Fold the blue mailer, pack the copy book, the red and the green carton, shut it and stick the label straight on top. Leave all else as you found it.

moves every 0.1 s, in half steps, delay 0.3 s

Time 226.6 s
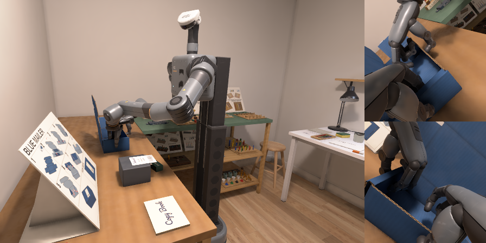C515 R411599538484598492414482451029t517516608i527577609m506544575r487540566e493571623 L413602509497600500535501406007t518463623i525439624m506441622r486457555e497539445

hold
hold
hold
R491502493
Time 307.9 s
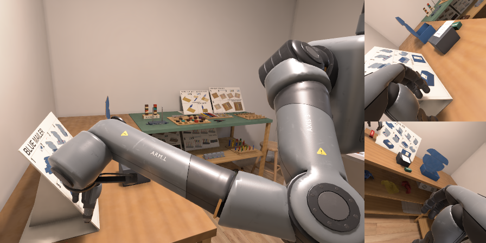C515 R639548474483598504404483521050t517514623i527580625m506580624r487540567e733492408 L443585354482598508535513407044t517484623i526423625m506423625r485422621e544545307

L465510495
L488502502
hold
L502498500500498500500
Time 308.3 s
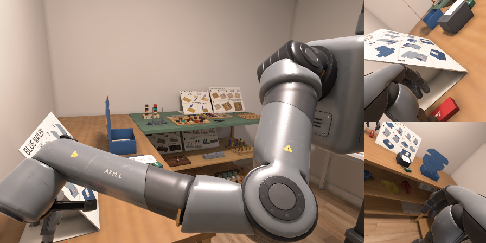C515 R638548474483598504404483521050t517514623i527580625m506580624r487540567e733492408 L427592346481598507539514409044t517484623i526423625m506423625r485422621e531545311

hold
hold
hold
L500500502
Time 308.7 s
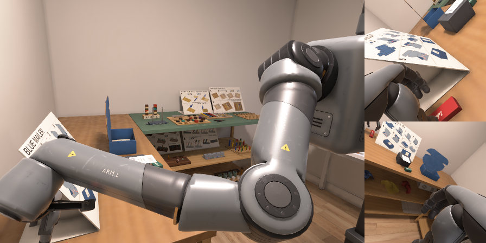C515 R639548474483598504404483521050t517514623i527580625m506580624r487540567e733492408 L427592346481598506539513409044t517484623i526423625m506423625r485422621e530545312

hold
L501500504
hold
hold
hold
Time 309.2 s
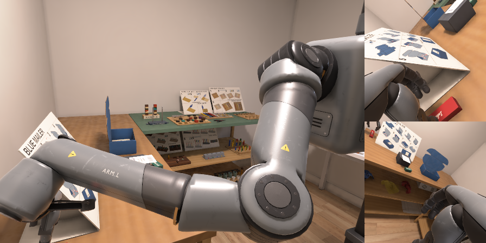C515 R638548474483598504404483521050t517514623i527580625m506580624r487540567e733492408 L426592346481598506539513409044t517484623i526423625m506423625r485422621e530545312

L490516501501500494500
L480530503504500487500
L476538503506500485500
L476538503506500485500
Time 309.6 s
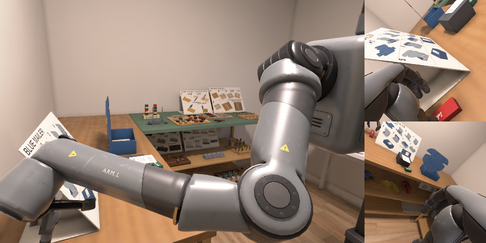C515 R638548474483598504404483521050t517514623i527580625m506580624r487540567e733492408 L426592346481598506539513409044t517484623i526423625m506423625r485422621e530545312

L482536503504500489500
L488532502503500493500
L496530501501500496500
L500528500
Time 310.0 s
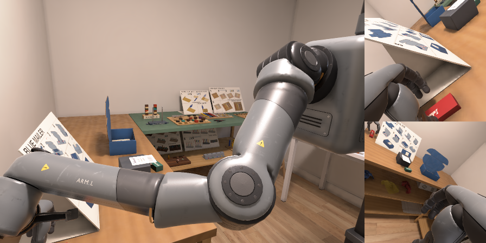C515 R638548474483598504404483521050t517514623i527580625m506580624r487540567e733492408 L422601347492599510541513409044t517484623i526423625m506423625r485422621e521545317

L500528498
L500526500
L500516500
hold
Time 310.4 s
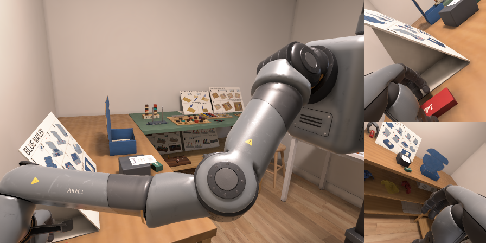C515 R638548474483598504404483521050t517514623i527580625m506580624r487540567e733492408 L421607347495599511541513410044t517484623i526423625m506423625r485422621e517545321

hold
hold
L498504500t500497500i500503500m500503500r500503500
L500498500t500495500i500505500m500505500r500505500
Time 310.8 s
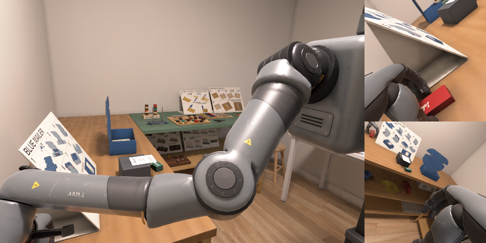C515 R639548474483598504404482521050t517514623i527580625m506580624r487540567e733492408 L421609347495599511541512410044t517484623i526423625m506423625r485422621e516545322

Lm500505500r500505500
Lt500496500i500505500m500505500r500505500
L500498500t500497500i500505500m500505500r500506500
Lt500497500i500505500m500505500r500505500
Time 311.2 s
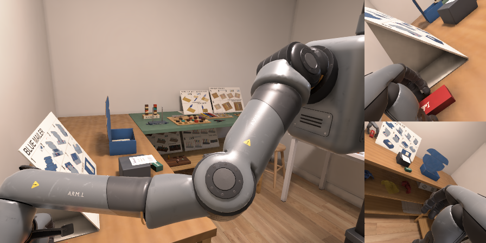C515 R638548474483598504404483521050t517514623i527580625m506580624r487540567e733492408 L421609347495599511541512410038t517481623i526427625m506426625r485426621e516545322

Lt500497500i500505500m500505500r500506500
Lt500496500i500505500m500505500r500506500
Lt500501500i500499500m500505500r501506500
Lt500492499i500503499m500502499r500502499
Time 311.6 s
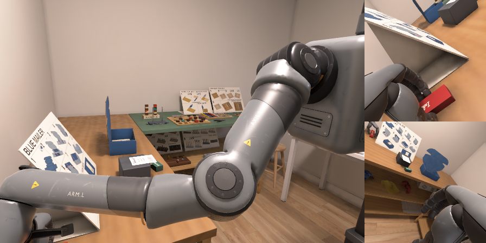C515 R639548474483598504404483521050t517514623i527580625m506580624r487540567e733492408 L421609347495599511541512410029t517478623i525432625m506432625r486432621e516545322

Lt501483496i499507498m500503498r500503499
Lt502475493i499512496m500504497r500503499
Lt502477494r500503499
Li499513496m500507498
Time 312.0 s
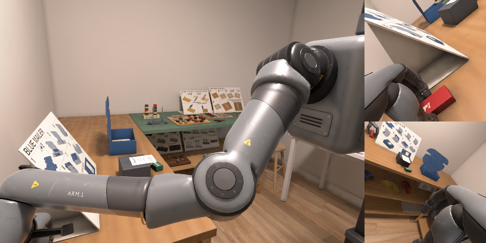C515 R638548474483598504404483521050t517514623i527580625m506580624r487540567e733492408 L421608347495599511541512410027t517478624i525434624m506435625r486436621e516545322

Lr500504499
L500500498r500503499
Lm500506498
hold
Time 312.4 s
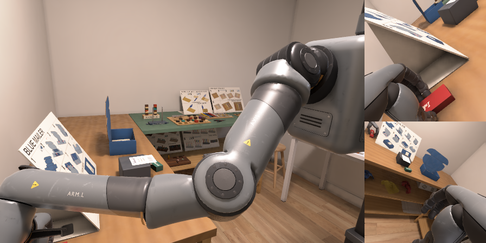C515 R638548474483598504404483521050t517514623i527580625m506580624r487540567e733492408 L421609347495599511541512410024t517476623i525435624m506435624r486435621e516545322

hold
L503484495
L509468491
L523456489
L535450489
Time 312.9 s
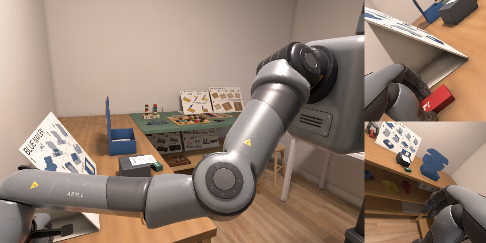C515 R638548474483598504404483521050t517514623i527580625m506580624r487540567e733492408 L421609347495599511541512410024t517476623i525435624m506435624r486436621e516545322

L549446493
L561442499
L574438511500500498500
L586436522
